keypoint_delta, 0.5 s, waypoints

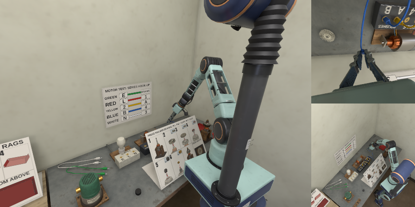R 132 542 1095, -42 86 28, -55 0 -84, 11. Base. Camera 671, 1 34 94, 100 -2 0

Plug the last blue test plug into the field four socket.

R420427449605532428625533442 B500500500
